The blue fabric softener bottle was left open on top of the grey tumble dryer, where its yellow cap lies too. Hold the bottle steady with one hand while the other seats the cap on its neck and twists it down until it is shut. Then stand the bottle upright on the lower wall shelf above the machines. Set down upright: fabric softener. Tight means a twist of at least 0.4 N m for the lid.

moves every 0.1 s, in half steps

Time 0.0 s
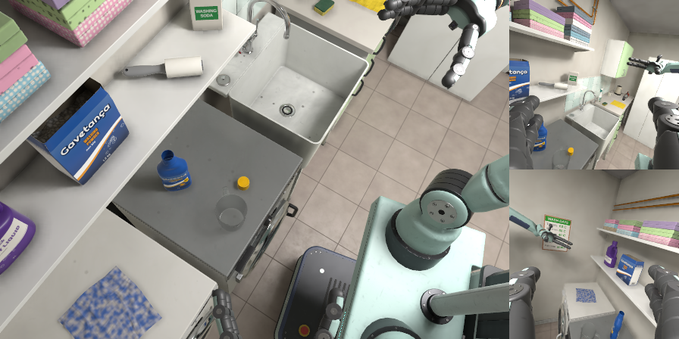C566 R585636380419507442441485580153t500408677i515590678m485590678e672622337 L515655262501507600596473501153t500592677i515409678m485409678e598619190

hold
R493510503501500496500t500504500i500497500m500497500 L494508507t500496500i500504500m500504500
R483526504500498492500t500507500i500493500m500493500 L488522518498498501500t500495500i500505500m500505500
R467546509501496488500t500510500i500490500m500490500 L476542531t500495500i500505500m500505500
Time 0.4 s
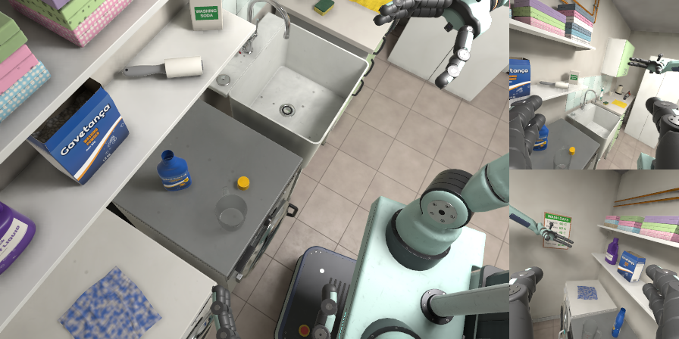C566 R582640380420510441440487579149t500414677i515585679m485585679e671622338 L514658264501508600597474501152t500588677i515414678m485414678e596619190

R456562512502496482500t500510500i500490500m500490500 L469558544495498503500t500496501i500502501m500502501
R448574513503496478500t500509500i500490500m500490500 L461568553495496503500t500489503i500508502m500508502
R444582510504496474500t500507500i500490500m500490500 L458574556495496505500t500500501i500501500m500501500
R444586510504494474500t500506499i500490499m500490499 L458578556493496504500t500495501i500505501m500505501
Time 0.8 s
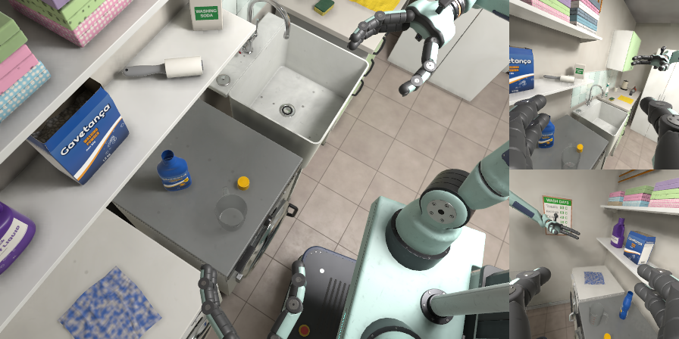C566 R572656382425524438436496576125t500425677i515572679m485572679e663620346 L505673276499511599597477504142t500582679i515419679m485419679e583619190

R443588507506494475500t500506499i500490499m500490499 L458578558493494504500t500505498i500496499m500496499
R443588505508494473500t500506500i500489500m500489500 L457578560493494504500i500497499m500497499
R446588504508494473500t500507500i500489500m500489500 L458578558493494504500
R446588502510494476500t500508500i500489500m500489500 L458578558495494505500
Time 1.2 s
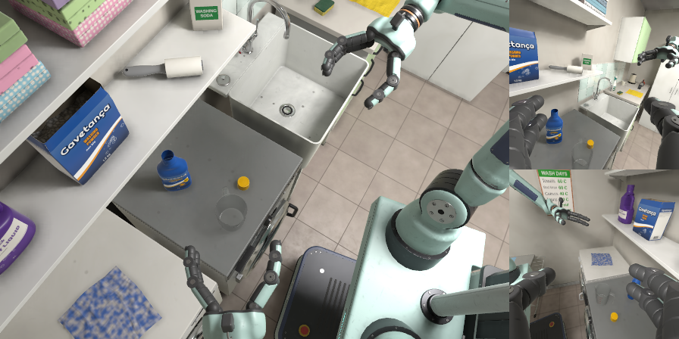C566 R561674383433539436432504573107t500431677i515561678m485561678e652619356 L498687287496515599598480507147t500585677i515416679m485416679e565622193

R446590502512494476500t500509500i500495500m500495500 L457578560495494505500
R449590500512494476500t500509500i500495500m500495500 L458578558493494504500
R449590498514494476500t500509500 L458578558493496504500
R450590495516492477500t500498500i500498500m500498500 L458578558493496504500
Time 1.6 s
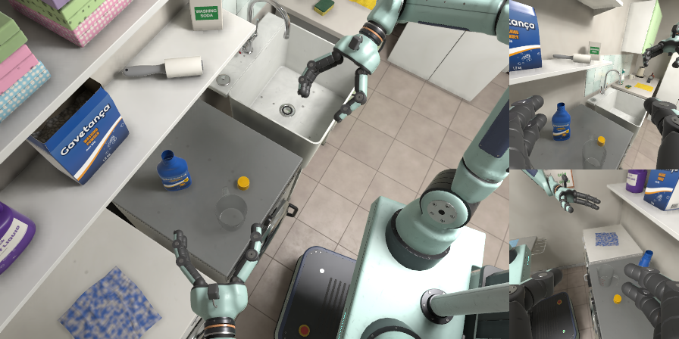C566 R549696383447556437429511569088t500443677i515553678m485553678e641621365 L488706301493519598598484510148t500586677i515415678m485415678e546628198

R450590495518492477500t500506500i500491500m500491500 L456578558493494504500
R450590495517492479500t500499500i500499500m500499500 L457576560493494504500
R450590493519492480500t500504500 L457576560495494505500
R453592491521490480500t500503500 L457578560495494505500
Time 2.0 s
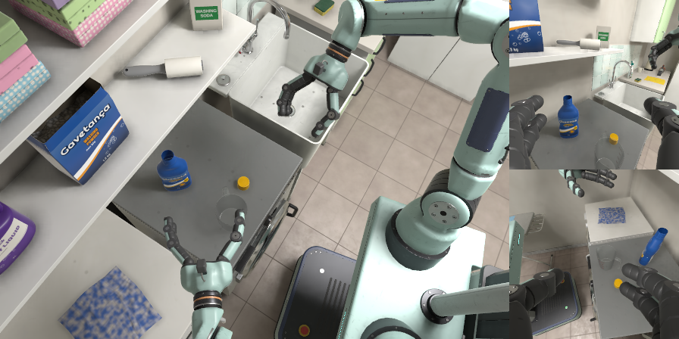C566 R538716382461571441426514566085t500444677i515551678m485551678e628624374 L478723314489523597598487514148t500586677i515415678m485415678e529637206

R453592491521490480500t500503500 L456578558493494504500
R453592491523490483500 L456576558493494504500
R453592489524490483500 L457576560493494504500
R454592487524488485500 L455578559495494505500
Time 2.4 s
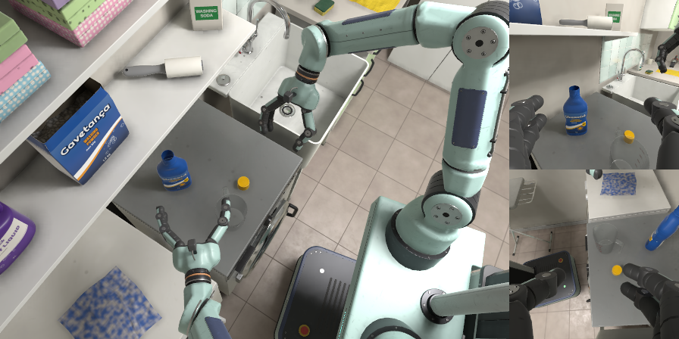C566 R529737380477584451422514562083t500446677i515552678m485552678e613629379 L469740326486527595598491517148t500586677i515415678m485415678e515649217

R454592487526486485500 L456578558495494505500
R453594489527486488500 L456578558493494504500
R454592487527486488500 L457576560493496504500
R456592486529484490500 L455576559495496505500
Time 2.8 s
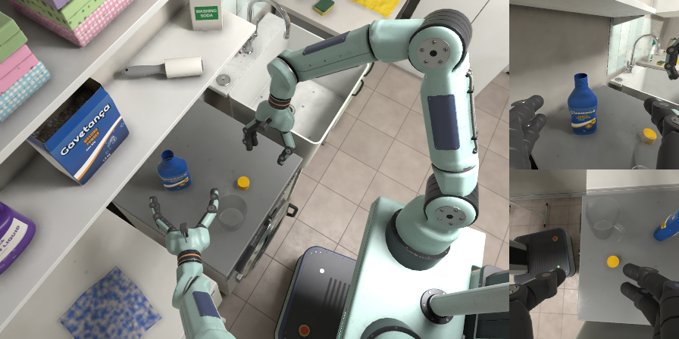C566 R520755378489593464418512556083t500446677i515552678m485552678e594636380 L461755337483530594598494520148t500586677i515415678m485415678e506663229

R454594487530482493500 L456576558495494505500
R454594485530482493500 L459572554495494505500
R454592485530480495500 L462564549495494505500
R456586486530480497500 L470550540495496505500
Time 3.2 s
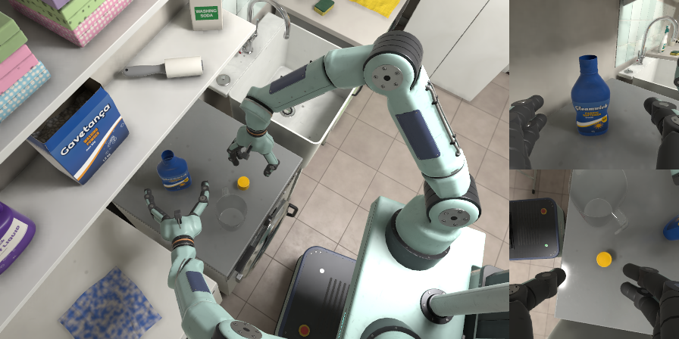C566 R510775376498599483411506545083t500446677i515552678m485552678e574644373 L453770349479533592597498523148t500586677i515415678m485415678e500677241

R462578487527482498500 L477536528497496503500
R470560489520486501500 L486520515
R479542493514490501500 L494506507
R488524497510494500500
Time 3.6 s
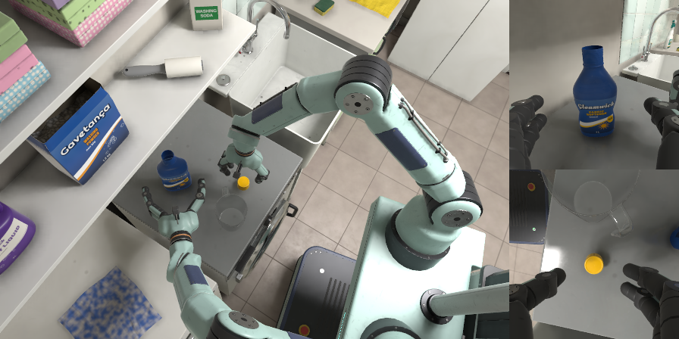C566 R503790374500600499406501535083t500446677i515552678m485552678e560652364 L450776353478534591597500524148t500586677i515415678m485415678e499683246

hold
hold
hold
R500502500i500499500m500499500 L502500500t500499500
R500514500t500504500i500496500m500496500 L502506509500496500500t500496500i500503500m500503500
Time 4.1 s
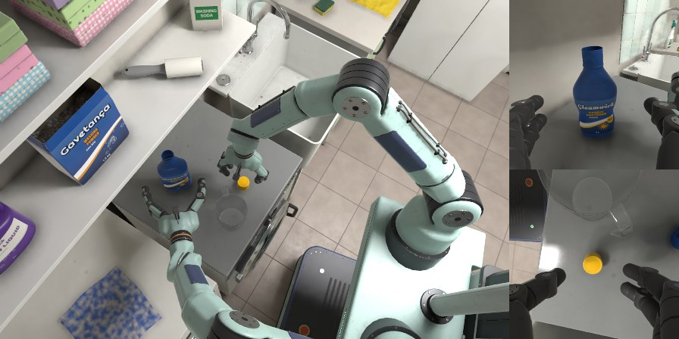C566 R503790374500600500406500535083t500446677i515552678m485552678e559653362 L450776353477534591597500524148t500586677i515415678m485415678e499683246

R502530500t500505500i500495500m500495500 L502512519498492500500t500495500i500504500m500504500
R501546502t500505500i500495500m500495500 L501520533498490500500i500504500m500504500
R501558504t500505500i500495500m500495500 L496522544500492500500t500497500i500504500m500504500
R501562502t500505500i500495500m500495500 L490524551500494500500i500504500m500504500e502534537
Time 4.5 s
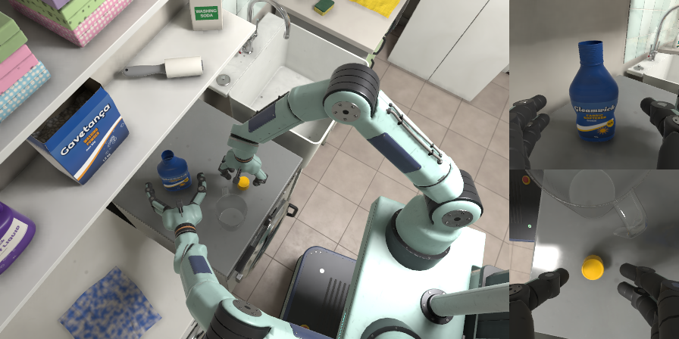C566 R503799374500600500406500535072t500452677i515546678m485546678e555658363 L450779360472534590595500530138t500580677i515420679m485420679e500686252

R501558502t500505500i500495500m500495500 L484522552t500498500i500504500m500504500
R500544500t500505500i500495500m500495500 L484518550t500498500i500504500m500504500
R500530502t500505500i500495500m500495500 L486514542t500497500i500504500m500504500
R501514502t500505500i500495500m500495500 L491512531t500497500i500504500m500504500
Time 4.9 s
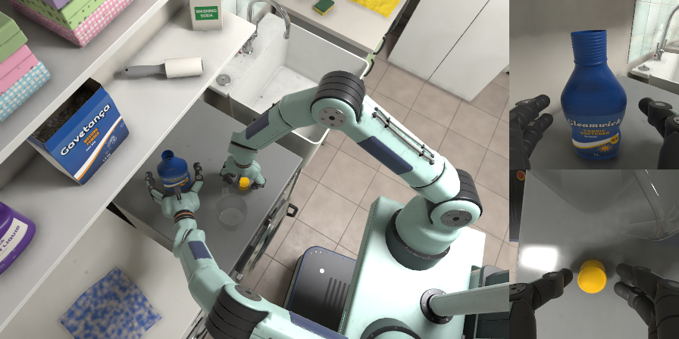C566 R503809374500600500406500535062t500457677i515541678m485541678e551665364 L447783369471534589595500531131t500578677i515425679m485425679e500694259

R502504500t500505500i500495500m500495500 L493508521t500497500i500504500m500504500
Rt500505500i500495500m500495500 L495504511t500497500i500504500m500504500
Rt500505500i500495500m500495500 Lt500497500i500504500m500504500
Rt500506500i500495500m500495500 Lt500497500i500504500m500504500
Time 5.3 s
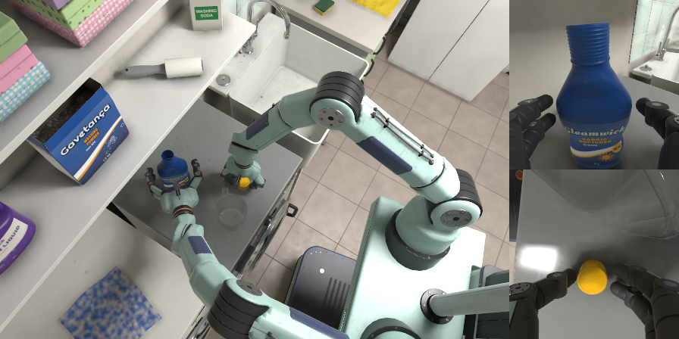C566 R503810375500600500406500535049t500464677i515535678m485535678e551666364 L445785373471534589595500531121t500573677i515430678m485430678e501696261

Rt500506500i500495500m500495500 Lt500497500i500504500m500504500
Rt500506500i500495500m500495500 Lt500497500i500504500m500504500
Rt500506500i500495500m500495500 Lt500497500i500504500m500504500
Rt500506500i500495500m500495500 Lt500497500i500504500m500504500
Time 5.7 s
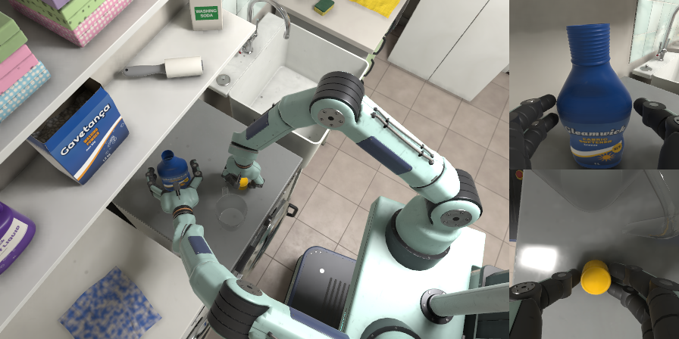C566 R503810375500600500406500535037t500470677i515530678m485530678e551666364 L445785373471534589595500531113t500570677i515435678m485435678e501696261

Rt500501500i500499500m500499500 Lt500496500i500504500m500504500
Rt500512496i500491498m500492498 Lt500496500i500504500m500504500
Rt500523490i500482494m500483494 Lt500496500i500504500m500504500
Rt500531486i500475491m500476491 Lt500496500i500504500m500504500
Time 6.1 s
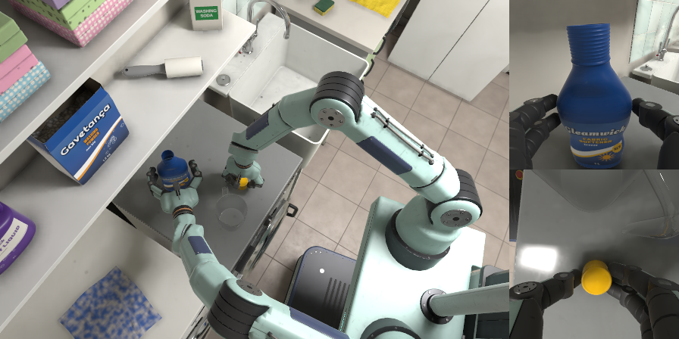C566 R503810375500600500406500535033t500473676i515529678m485528678e551666364 L445785373471534589595500531103t500565677i515440678m485440678e501696261

Lt500496500i500504500m500504500
Ri500475491m500476491 Lt500496500i500505500m500505500
Lt500496500i500505500m500505500
Lt500496500i500505500m500505500
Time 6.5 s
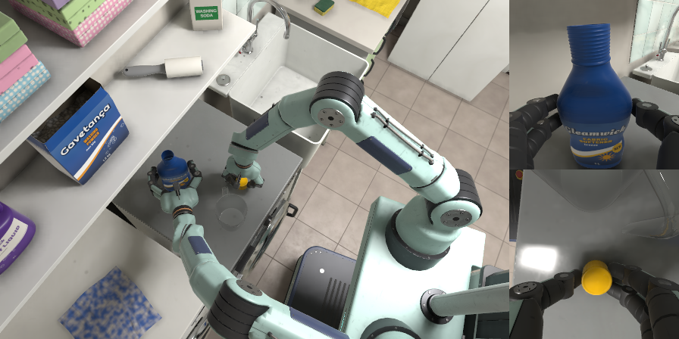C566 R503810375500600500406500535032t500474676i515529678m485528678e551666364 L445785373471534589595500531095t500561677i515444678m485444678e501696261

Li500499500m500499500
R500496500 Lt500495500i500505500m500505500
R500478500 Lt500482499i500515499m500515499
R500456500 Lt500470496i500525497m500525497
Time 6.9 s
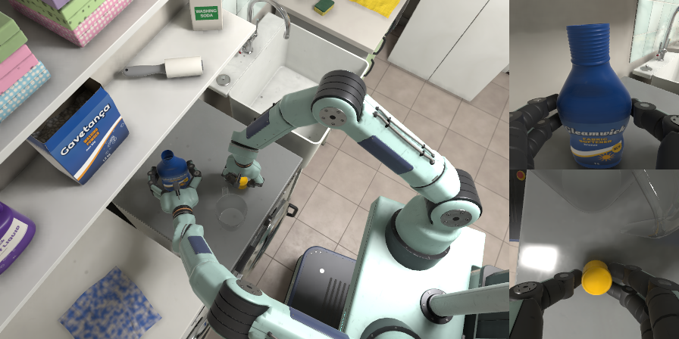C566 R503807375500600500406500535032t500474676i515528678m485528678e551664364 L445785373471534589595500531090t500558677i515446678m485445678e501696261

R503430503500500502500 Lt500468495i500527497m500527497
R507412506499498504500 L502496499t500466494i500529496m500529496
R512406511499484506500 L506480501i500529496m500529496
R515408516501470506500 L513462505
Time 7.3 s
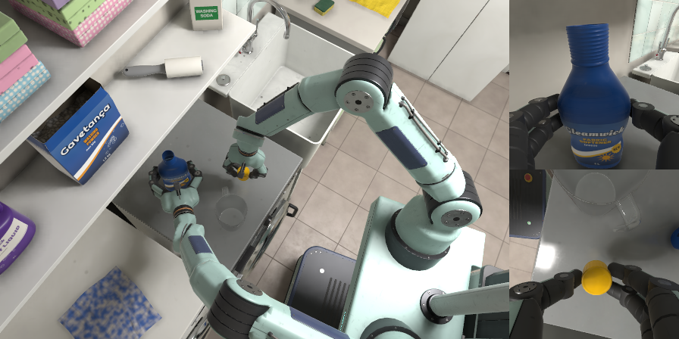C566 R505789376496600500404496527032t500474676i515528678m485528678e561652365 L446783373471535589595500531086t500555676i515447678m485447678e501695261

R520410521501462506500 L538452515
R524412522500462508500 L566454524
R524414522502462511500 L589472531
R521412523502462511500 L598486537
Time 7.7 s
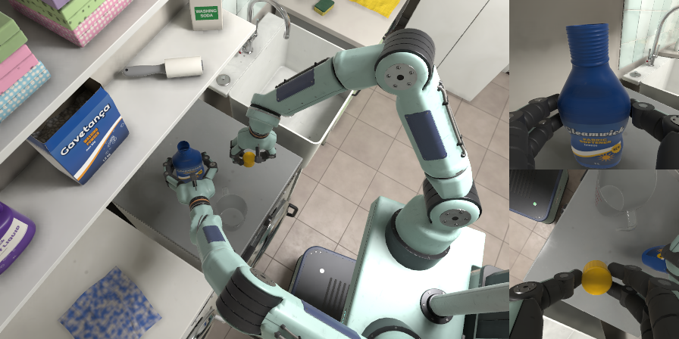C566 R509770381489599499401489499032t500474676i515528678m485528678e577640370 L461777378471535589595500531086t500555676i515447678m485447678e506684265

R521412523502464509500 L602496538
R524412522504464509500 L601494536e536476547
R524414522504462511500 L601494536
R522414521504462511500 L601496534
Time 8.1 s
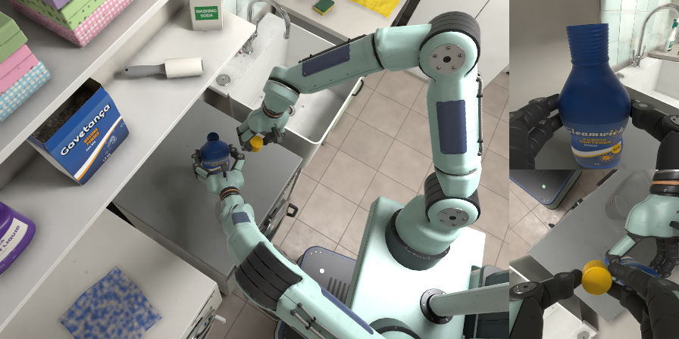C566 R513753385482598498405483475032t500474676i515528678m485528678e595631373 L479777385471534589595500531086t500555676i515447678m485447678e514679276

R523416526506464510500 L603496536
R523422526506464510500 L601496536
R518442527508464508500 L597496535e548490548
R516464528509462506500 L591498533e547496546
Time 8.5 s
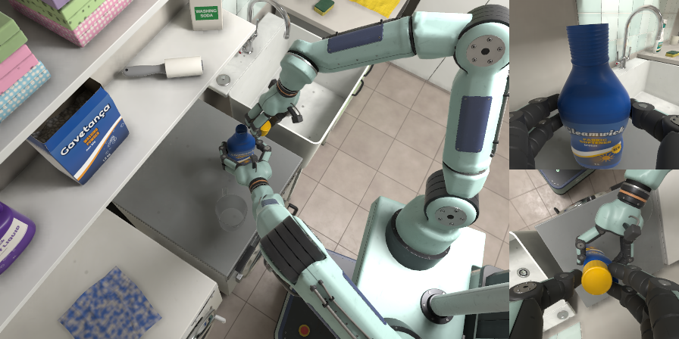C566 R518736392476597497419478446032t500474676i515528678m485528678e609627373 L503776394471534589595500531086t500555676i515447678m485447678e525675287

R510488529509462504500 L576506526e540502540
R504502526510462502500 L557514519
R502510519510462502500 L536518512
R499514514510462502500 L521520507
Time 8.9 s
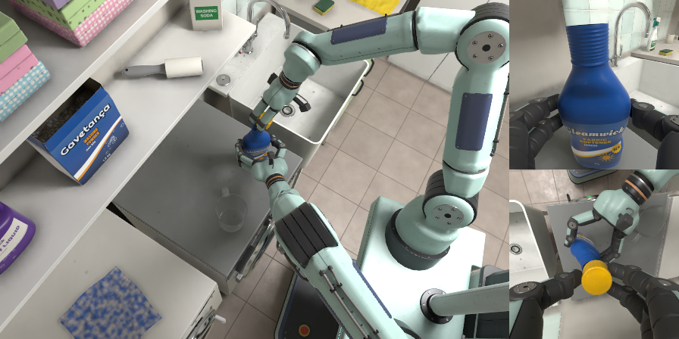C566 R519737397474597497438481424032t500474676i515528678m485528678e611627376 L514780398471534589595500531086t500555676i515447678m485447678e532677295

R497514512510464502500 L510522500
R498514510510464500500 L504522499
R496514507510462500500 L500512498
R497516505510462502500
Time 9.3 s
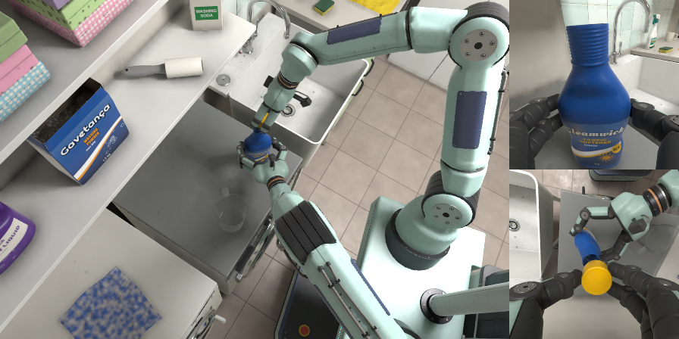C566 R518740399475597496462486409032t500474676i515528678m485528678e610629378 L515785398471534589595500531086t500555676i515447678m485447678e533681297

R497516505510464502500 L500496498
R495516505510462502500
R493514504512462503500
R493512503510466502500
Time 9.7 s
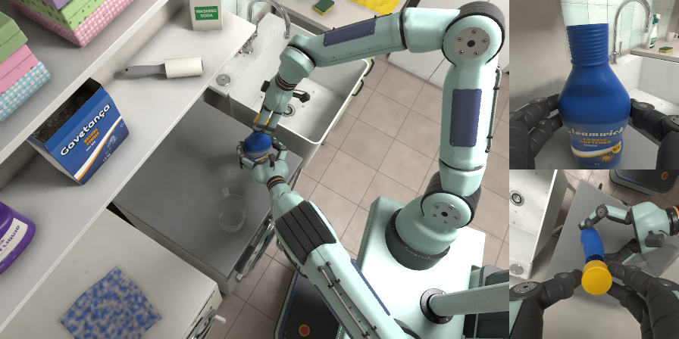C566 R517743400474597496485492401032t500474676i515528678m485528678e608631381 L515785398471534589595500531086t500555676i515447678m485447678e532681297

R498508500506478501500
hold
hold
hold
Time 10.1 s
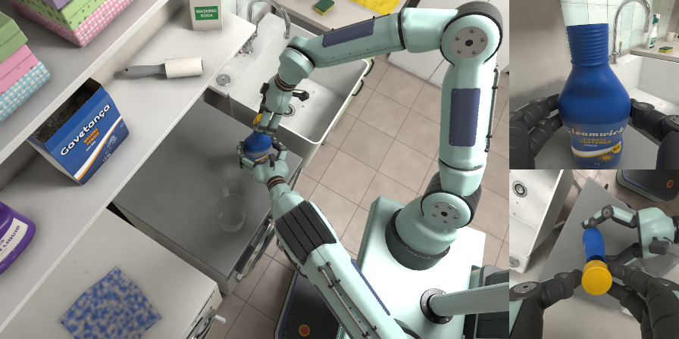C566 R516745401474596496495495400032t500474676i515528678m485528678e608632381 L515785398471534589595500531086t500555676i515447678m485447678e532681297

hold
hold
R500498498
hold
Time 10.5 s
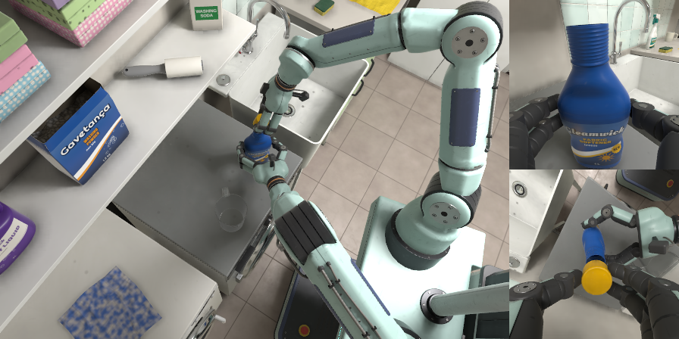C566 R516744400474596496495495400032t500474676i515528678m485528678e608632381 L515785398471534589595500531086t500555676i515447678m485447678e532681297

hold
hold
R502504499503500497500
R503510497506500493500
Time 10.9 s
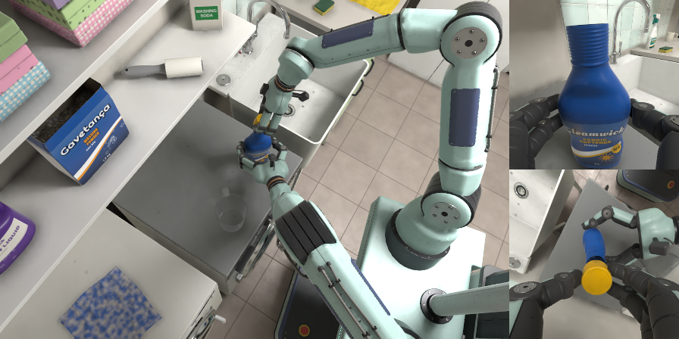C566 R517745400475597498495496400032t500474676i515528678m485528678e607632381 L515785398471534589595500531086t500555676i515447678m485447678e532681297

R503524495508502492500
R505532495508502494500
R503528497t500528488i500474490m500476491
R500516500500500498500
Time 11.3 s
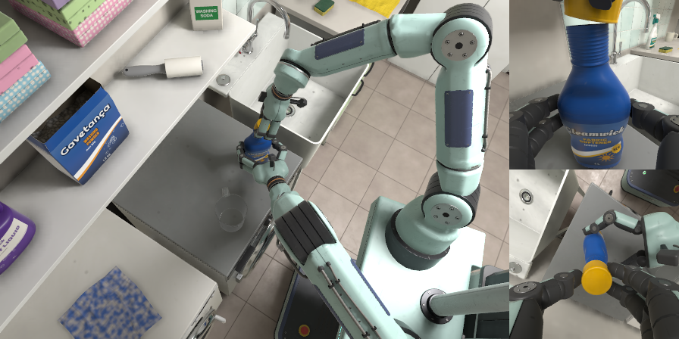C566 R517751400479598501494500400032t500474676i515528678m485528678e603633381 L515785398471534589595500531086t500555676i515447678m485447678e532681297

R496508499
R492504500
R488504499501500496500
R488504499500500492500
